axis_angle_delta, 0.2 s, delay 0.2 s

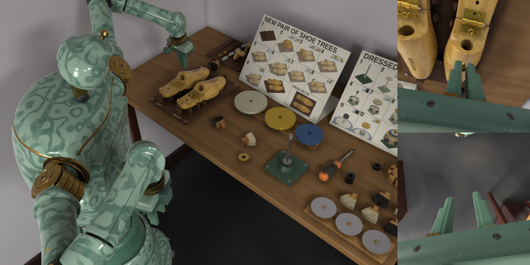R 325 -249 1118, 0 -1 -100, 21 98 -1, 30. L 246 582 986, 7 9 -99, -80 60 0, 8. Base. Camera 557 -800 1982, -14 69 -71, 99 14 -6

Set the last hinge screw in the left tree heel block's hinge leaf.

right position: 0.0 0.0 0.0; rotation: 0.72 -0.70 0.00 0.1
left position: -4.0 -5.1 -2.8; rotation: -0.81 0.59 0.00 1.0; gripper: 0.0
base: 0.0 0.0 0.0
